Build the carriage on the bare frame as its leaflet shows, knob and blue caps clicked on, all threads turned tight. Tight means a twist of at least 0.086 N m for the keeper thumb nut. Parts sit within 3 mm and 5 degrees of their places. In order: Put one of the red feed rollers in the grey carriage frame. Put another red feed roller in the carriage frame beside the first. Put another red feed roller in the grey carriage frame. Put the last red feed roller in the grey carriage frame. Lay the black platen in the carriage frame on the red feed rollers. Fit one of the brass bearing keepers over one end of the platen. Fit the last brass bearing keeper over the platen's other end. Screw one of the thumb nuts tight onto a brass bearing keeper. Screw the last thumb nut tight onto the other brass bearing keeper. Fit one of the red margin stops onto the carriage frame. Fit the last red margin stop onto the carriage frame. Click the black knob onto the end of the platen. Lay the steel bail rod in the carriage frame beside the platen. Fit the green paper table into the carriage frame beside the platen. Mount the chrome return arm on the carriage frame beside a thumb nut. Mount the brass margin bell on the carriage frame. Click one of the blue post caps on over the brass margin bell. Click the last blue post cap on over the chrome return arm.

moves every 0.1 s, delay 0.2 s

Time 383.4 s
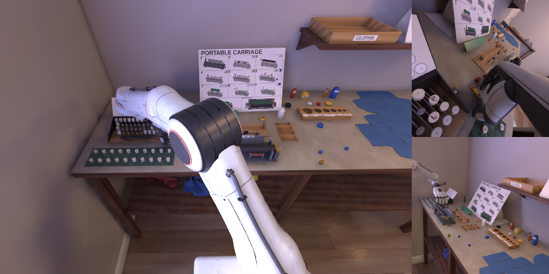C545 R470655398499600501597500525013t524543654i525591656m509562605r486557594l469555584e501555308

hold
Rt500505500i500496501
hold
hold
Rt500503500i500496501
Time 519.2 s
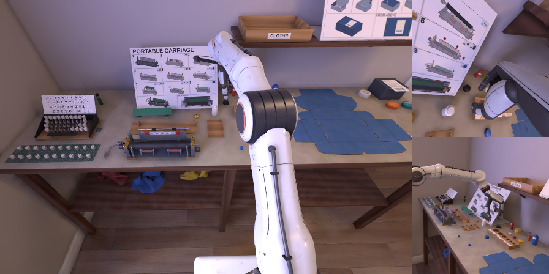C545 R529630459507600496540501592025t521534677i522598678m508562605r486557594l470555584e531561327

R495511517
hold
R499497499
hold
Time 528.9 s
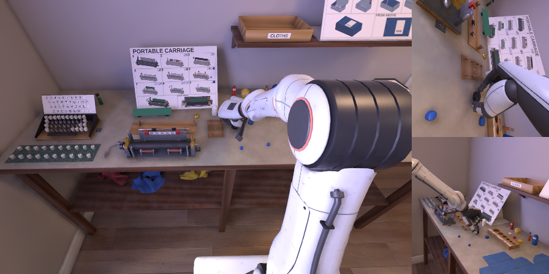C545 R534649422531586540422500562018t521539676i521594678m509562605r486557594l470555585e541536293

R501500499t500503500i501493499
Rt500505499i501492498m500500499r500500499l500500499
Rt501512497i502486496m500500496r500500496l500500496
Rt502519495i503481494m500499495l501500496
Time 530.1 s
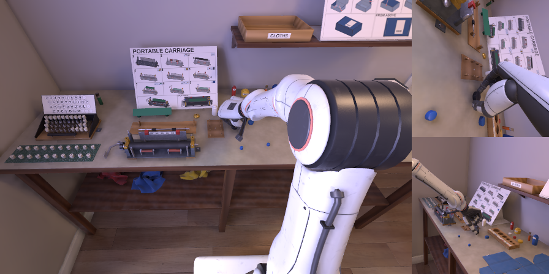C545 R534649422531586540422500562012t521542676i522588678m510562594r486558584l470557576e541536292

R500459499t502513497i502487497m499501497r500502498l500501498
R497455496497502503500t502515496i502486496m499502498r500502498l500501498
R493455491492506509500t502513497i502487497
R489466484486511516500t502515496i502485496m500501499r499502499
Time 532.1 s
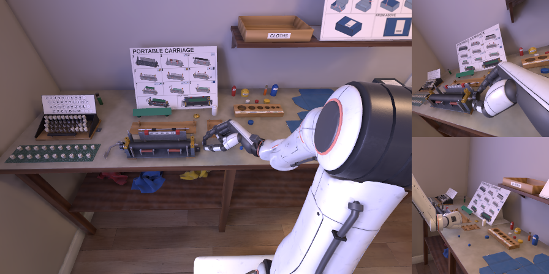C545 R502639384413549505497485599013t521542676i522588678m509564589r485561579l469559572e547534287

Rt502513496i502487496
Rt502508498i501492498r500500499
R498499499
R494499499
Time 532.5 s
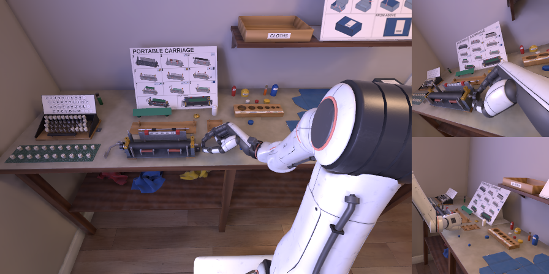C545 R502641384413550505497486599013t522542676i522588678m509564589r485561579l469559572e547535289

R492499499
R493499500
R494499499
R494499499
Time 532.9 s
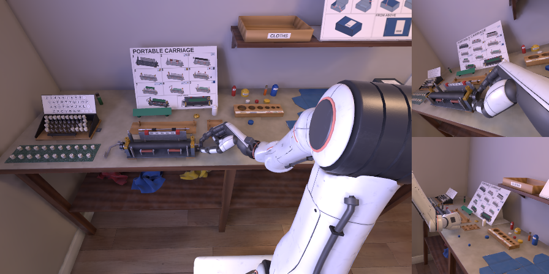C545 R499641384413550505497486599014t522541676i522589678m509564589r486561579l469559572e546535289

R495499499
hold
hold
hold
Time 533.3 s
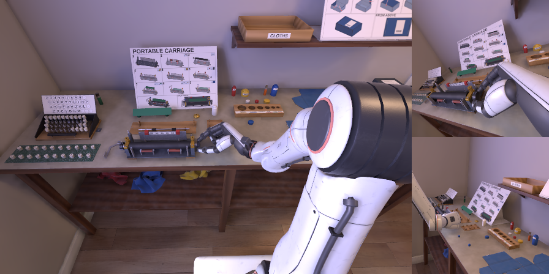C545 R497641384413550505497486599014t522541676i522589678m509564589r486561579l469559572e545535289

hold
hold
R498500499
R495500499
R493499499
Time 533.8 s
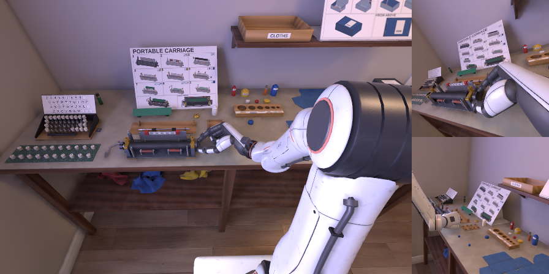C545 R497641384413550505497486599014t522541676i522589678m509564589r486561579l469559572e545535289

R493499499t501511497i502490497
Rt502513497i502488497
Rt502515496i502486496
R495500499t503517496i503485496
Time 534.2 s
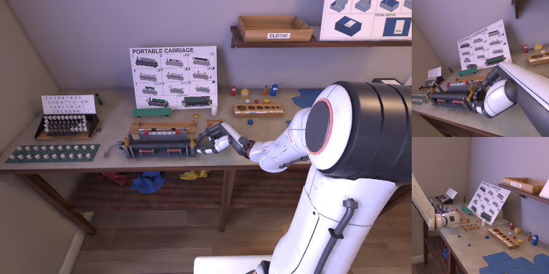C545 R495641384414550505497486599014t521541676i522589678m509564589r486561579l469559572e544535288

Rt503519495i503483495
Ri503482494
R498500500
R501500500t504519495
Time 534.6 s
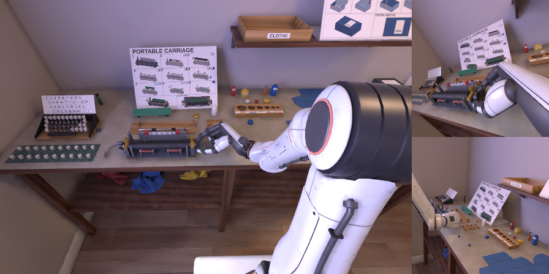C545 R495641384414550505497486599013t521542676i522589678m509564589r486561579l469559572e544535288

R504499499
R506499499
Rt503518496i502484496
Rt502519495i502482495
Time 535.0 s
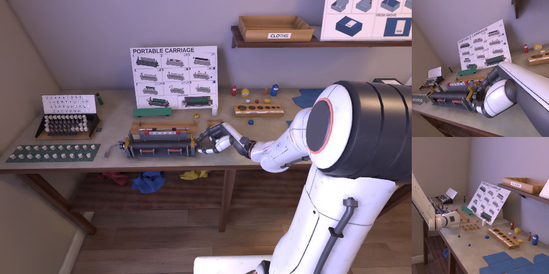C545 R497641384413550505497486599013t522542676i522588678m509564589r486561579l469559572e545535289

hold
R503499500i503481494
Rt501514496i502486496
R502499499t501505499i501495499
R501499499t500499500i500501500
Rt500499500i500501500
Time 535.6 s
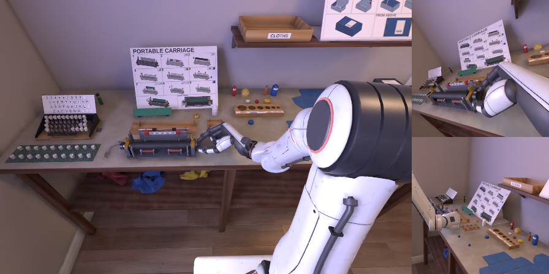C545 R497641384413550505497486599013t522542676i522589679m509564589r486561579l469559572e545535289

R503498499t500498500i500502500
R512496499t500498500
R519491500t500494500i500507499m500499502r500499502l500499502
R517479500t499494500i499507499m500500503l501496504
R511469500t499497500m500498510r500497509l500499506
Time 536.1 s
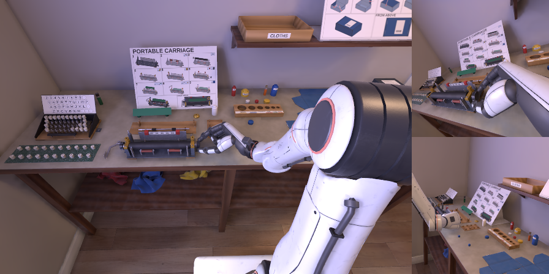C545 R499640383414550505497486599017t522540677i522592679m509564589r486561579l469559572e546535288

R505478499m500500508r500498506l502497506
R502492499m500501507r500496506l501499507
R500499500i501499500m500502505r500498505l501499506
Ri500499500m500500503
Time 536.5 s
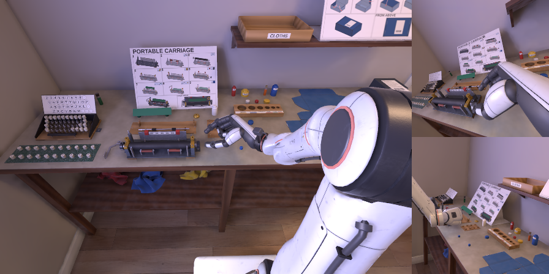C545 R504631384414550505497485599025t522535677i521599678m509562597r486558586l469556578e545532281

Ri500499500m500498505
Rt500494501i500507501m499499506r500501502l501500500
Rt499479503i502520503m498500529
Rt500463502i506536502m496539564r500501502l501500500
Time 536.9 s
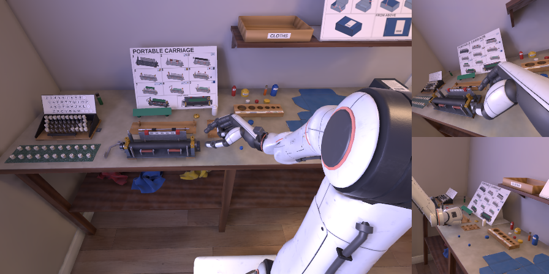C545 R504630384413550505497486599025t521535677i521599678m509562602r486556591l469555584e545533281

Rt500460498i507535499m498573566l500500501
Rt501471495i509526496m500574540
Ri507513496m503550509
Rm503523500
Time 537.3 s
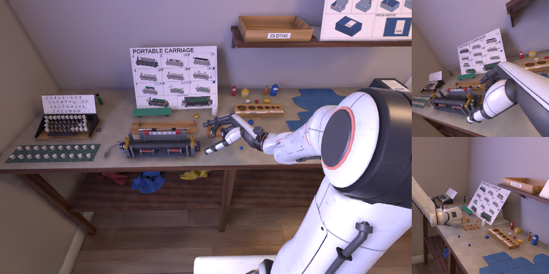C545 R504630384413550505497486599112t521494678i528639680m506614675r486557593l470555584e545533281

hold
hold
hold
hold
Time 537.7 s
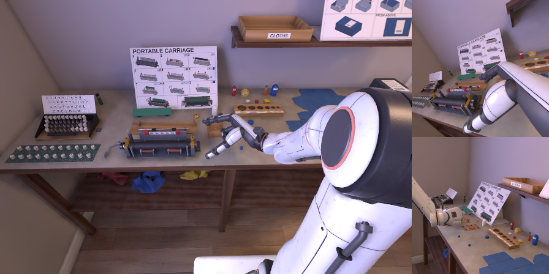C545 R504630384413550505497486599136t522485675i533643679m509649678r486557594l470555584e545533281

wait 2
R499498500t500502501i500504499m500499500
R496490502500500498500t500512502i500499499m500494500
R492483504500501495500t500517502i500492499m500488500
R485484508500501491500i501490500m500488500
R480489511500501488500t500509500i501490500m500488500
R477493513499501487500t500509500i500489500m500488500
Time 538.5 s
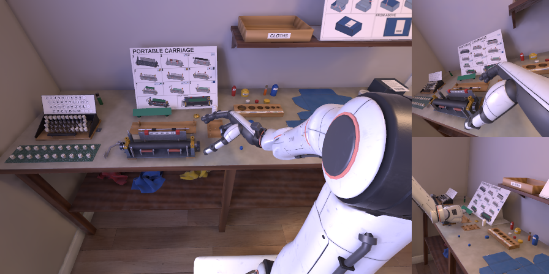C545 R502627385415553505497486599124t522496677i533639679m509643678r486557594l470555584e544532276

R476495514499501487500t500510500i500490500m500488500
R476496514500501486500t500510500i500490500m500488500
R476497513500502486500t500509500i500489500m500488500
R478497513500502487500t500508500i500490500m500488500
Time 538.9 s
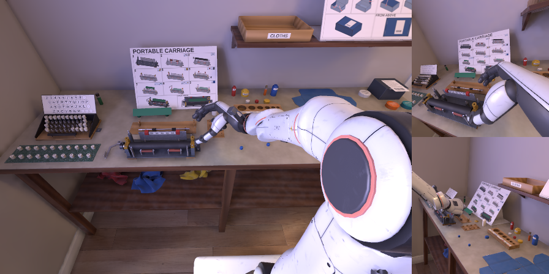C545 R493624391426567504495489599096t522508677i534625678m509627678r486557594l470555584e541531271

R479497512500501488500t500508500i500489500m500488500
R482497510500501490500t500508500i500488500m500488500
R485497508500501492500t500509500i500487500m500488500
R488498507500501493500t500510500i500486500m500488500
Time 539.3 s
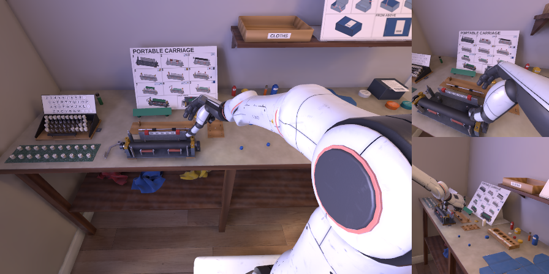C545 R483624397442582504495491599068t522520677i534610679m509609678r486557594l470555584e538531271

R489498506500501494500t500511500i500488500m500488500
R490498505500501494500t500511500i500493500m500495500
R491498505500501495500t500503499i500497499
R491498505500500495500t500505498i500496499m500496499r500500499l501500499
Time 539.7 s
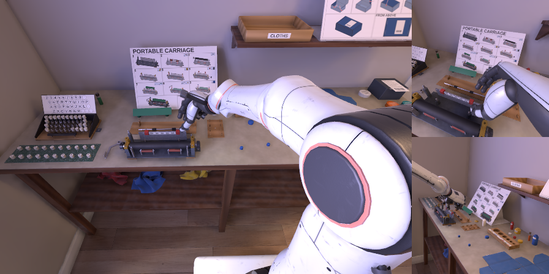C545 R478624400450587505495492600043t522531677i534595679m509596678r486557594l470555584e537531273

R491499505500500495500t499503500i500499500m500497500r500500501l501500500
R491499504500500495500
R492498504500501496500t500503500r500500501l500500501
R491499504500501495500t500504499i500498499m500498499r500500499l500500499
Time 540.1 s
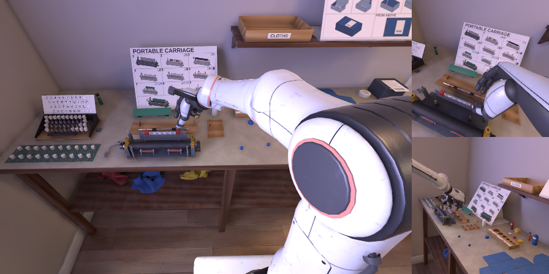C545 R474624402458590504495493600031t522538676i534590678m509591678r486557593l470555584e535531276

R491498505500500495500t500502500i500500499m500500499r500500499l500500501
R490498506499500494500i500501500m500501500l501500500
R490499506499501494500m500501501l500500501
R487499507500501493500
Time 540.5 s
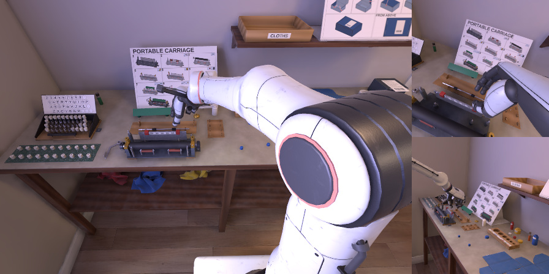C545 R470624405464593504495494600027t521542676i534589677m509590677r486557593l470555584e533532278

R486498508500501492500
R483498509499501491500
R481499510499500489500
R479501512500500489500
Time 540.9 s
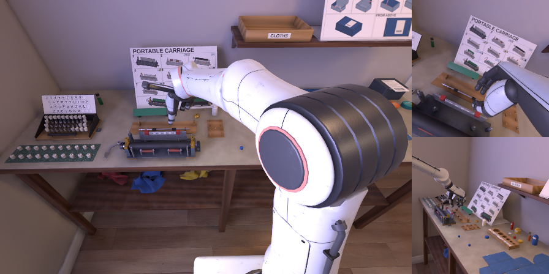C545 R464624409476597503497496600029t521541677i534591678m509591678r486557593l470555585e528535286

R480504512500501489500
R484509509499501491500
R487513507499500493500
R492515504500500495500
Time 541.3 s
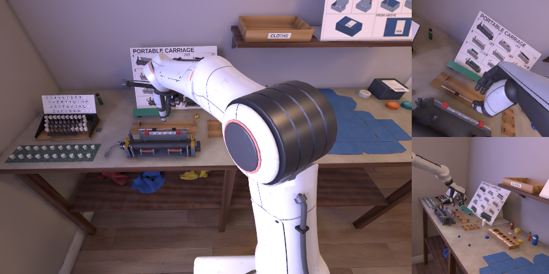C545 R457625413491600502497498600029t521541677i534591678m509591678r486557593l470555585e521539293

R496515502
R499515500
R500516499500500500500
R500515499
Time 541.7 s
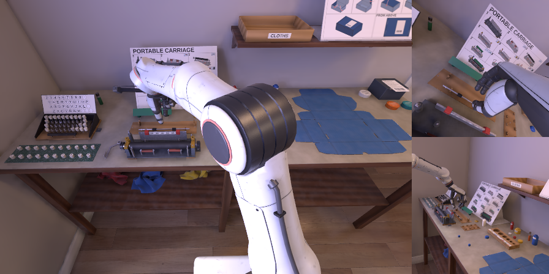C545 R453632416499600501498499600029t521541677i534591678m509591678r486557593l470555585e515543299

R500514499
R501508499
hold
hold
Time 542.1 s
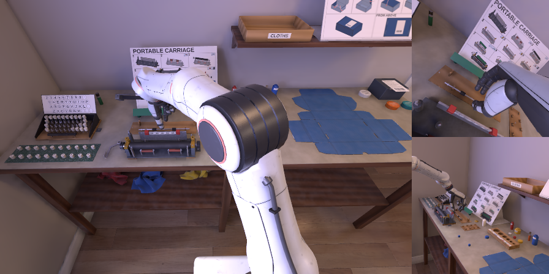C545 R452639416499600500498500600029t521541677i534591678m509591678r486557593l470555585e514544300

hold
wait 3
R502499499
hold
hold
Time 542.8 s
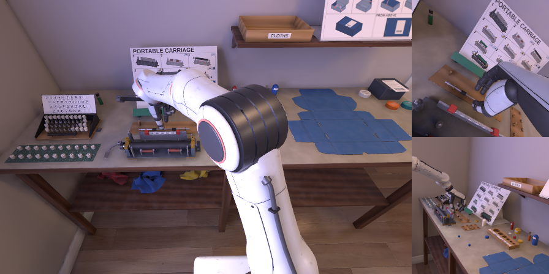C545 R452639416499600500498500600029t521541677i534591678m509591678r486557593l470555585e514544300

hold
R501509499
R501519499
R501520499
R501512499
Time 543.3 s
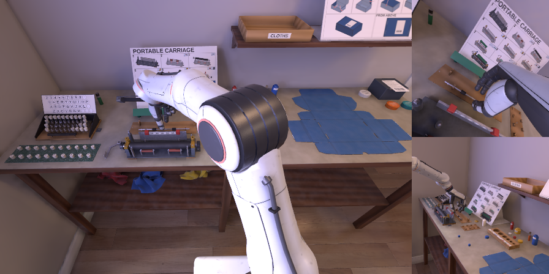C545 R453641416499600500498499600029t521541677i534591678m509591678r486557593l470555585e514544301

R501505499
hold
hold
Rt500504500i500497500m500497500
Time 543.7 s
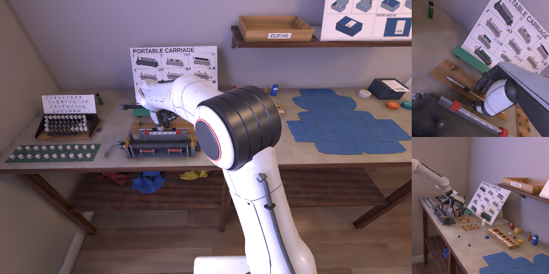C545 R453648416499600500498500600029t521541677i534591678m509591678r486557593l470555585e513546302

Rt500506500i500495500m500494500
R501499499i500495500
Rt500505500i500495500m500494500
Rt500505500i500495500m500494500
Rt500505500i500495500m500494500
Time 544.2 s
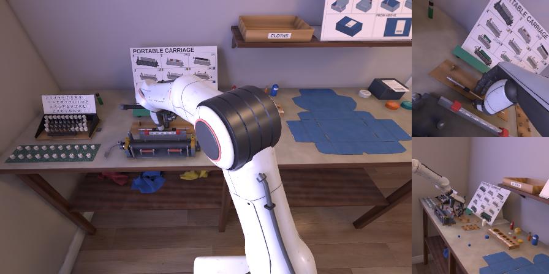C545 R453648416499600500498500600019t521547677i534587678m509586678r486557593l470555585e513546302

Rt500505500i500495500m500494500
Rt500505500i500495500m500494500
Rt500505500i500494500m500494500
Rt500500499i500494500m500499499
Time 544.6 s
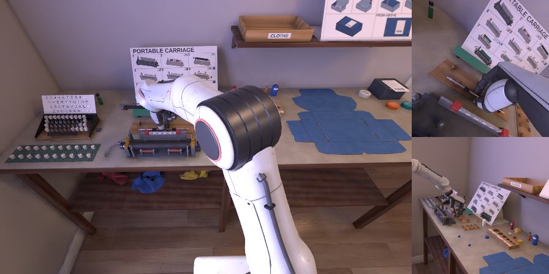C545 R453648416499600500498500600006t522552677i534581678m509579678r486557593l470555585e513546302

Rt500504498i499499499m500497498l501500499
Rt500509497i499498498m500495497r500500498l501500497
Rt501514496i498496497m499492496r500500496l501500496
Ri499495498r500500496
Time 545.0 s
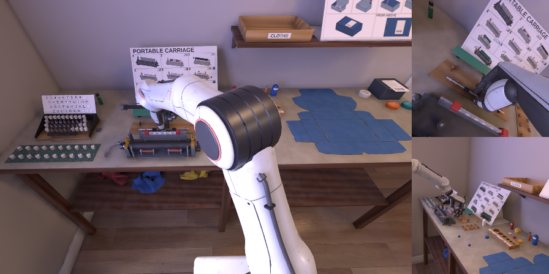C545 R453648416499600500498499600002t522553677i534577679m509577679r486557593l470555585e513546302

Rr500500496l501501496
Rr500500496
Rr500501496l501501497
Rr500501496l500501497
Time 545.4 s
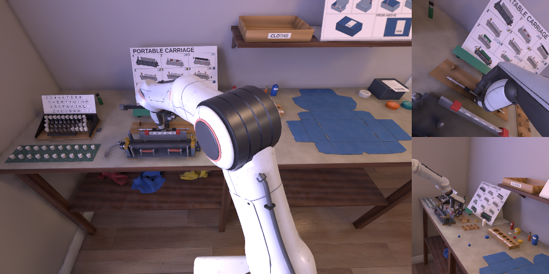C545 R453648416499600500497500600000t521555676i534577678m509577678r486557588l470556580e513546302

hold
R501497499r499501496l500501497
R501491499
R501481499r499501497l500501497
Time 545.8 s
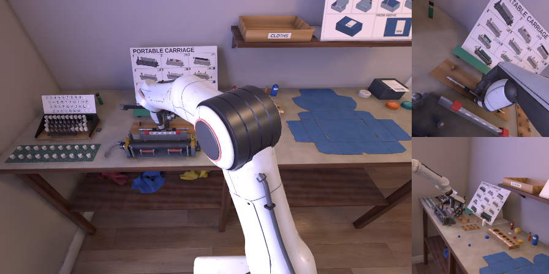C545 R453648416499600500497500600000t521555676i534577678m509577678r486557584l470557576e513546302

R501468499
R501458496502500500500i499494498r500502498l500501498
R501457485508500500500
R502465474514500500500
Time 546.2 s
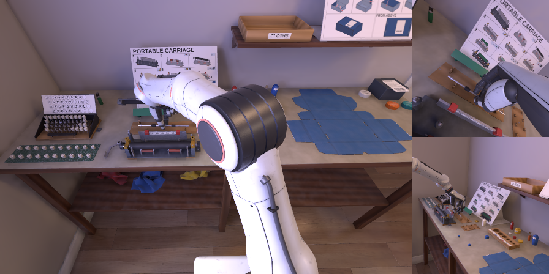C545 R453638415499600501498499600000t521555676i534577678m509576678r486558580l469559573e515543298

R503480470517500500500r499502499
R503494471516500500500
R503501471515500500500
R503502471515500500500
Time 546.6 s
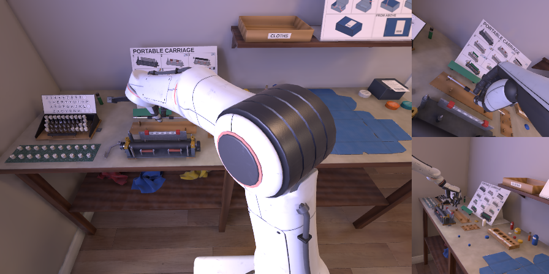C545 R453625408499598519498481598000t521555676i534577678m509576678r486560579l469559572e520536286

R503502471515500500500
R502503470516500500500
R502503468518500500500
R503505466520500500500
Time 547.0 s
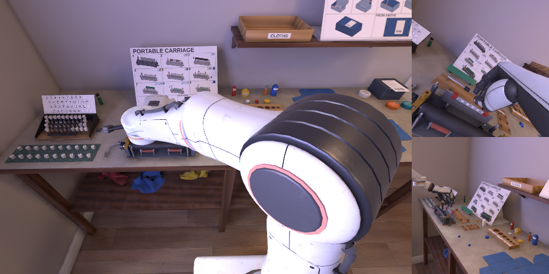C545 R454625397498591542498458591000t521555676i534577678m509576678r485561579l469559572e526532275

R503507463521500500500
R503512464520500500500
R502521472516500500500
R502524482511500500500
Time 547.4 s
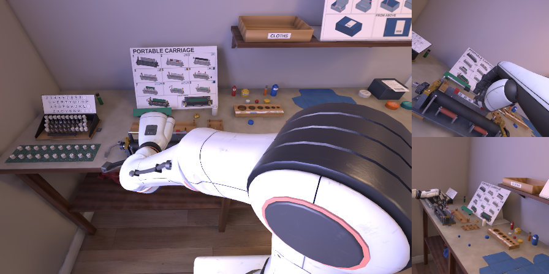C545 R455626383497574567498433574000t521555676i534577678m509576678r485561579l469559572e525532271

R502515493
R503505499
hold
hold
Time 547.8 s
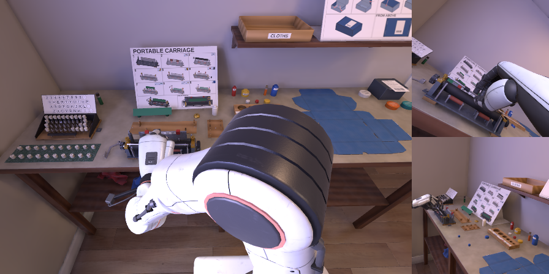C545 R455633375496561579498421561000t521555676i534577678m509576678r485561579l469559572e514535275

hold
hold
R502500501
hold
R501500500
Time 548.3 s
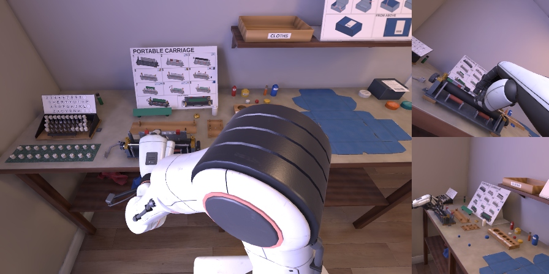C545 R455633375497562579498421562000t521555676i534577678m509576678r485561579l469559572e514535275

hold
hold
R502503500501498499500
R502506499501497498500
R502507499500498499500
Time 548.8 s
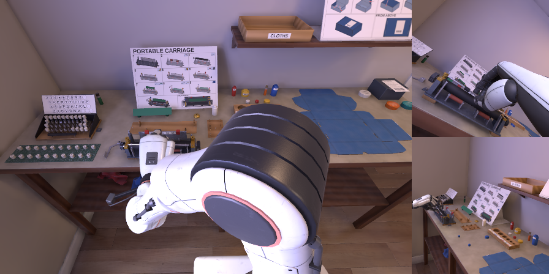C545 R455634375497561579498421561000t521555676i534577678m509576678r485561579l469559572e514535276

R501506499
R501503500
hold
hold
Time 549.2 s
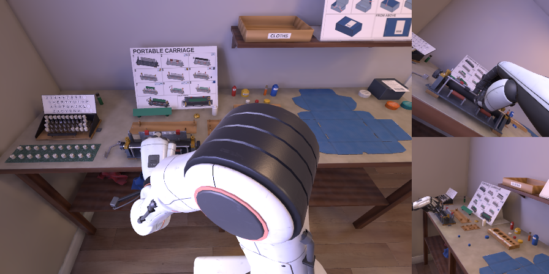C545 R456636375496561579495421561000t521555676i534577678m509576678r485561579l469559572e513536277

hold
hold
R501500500498500500500t501509497i499495498m500495498
R501500501497500500500t500503499i500498499m500498499
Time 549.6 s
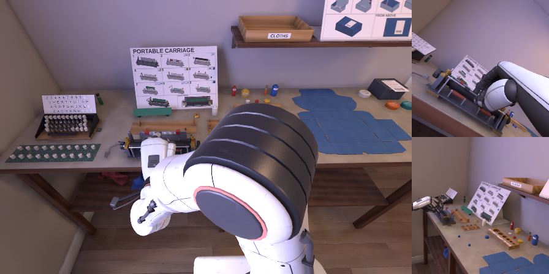C545 R456637375496561579495421561000t521555676i534577678m509576678r485561579l469559572e512536277

Rt500499500i500501500m500501500
Rt500499500i500502500m500502500
R501500500501499500500t500499500i500502500m500502500
R501499499502499500500t500498499i500503500m500503500
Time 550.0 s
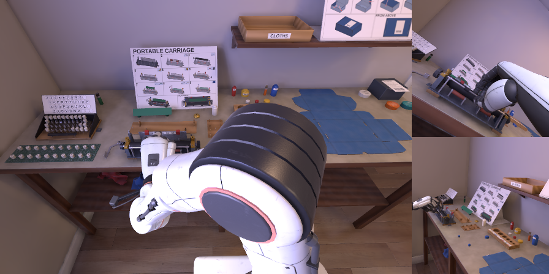C545 R456637375496563577495422563004t521553677i534578678m509577678r485561579l469559572e514536276

R501494493502500501500t500495499i500506500m500508500r500499502l500499502
R501489487t500491500i500508500m500510500
R502486484t500493500r500497509l501497507
R502487485t500497500r500498506l501499504
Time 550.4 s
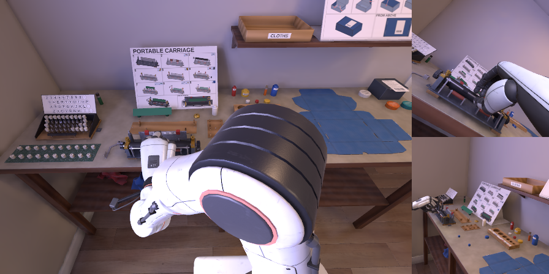C545 R456635373495561579495421561012t521550676i534583678m509583678r485560580l468559573e514535276

R502493491r501496506l501498508
Rr501498505l501499506
hold
Rl501500502
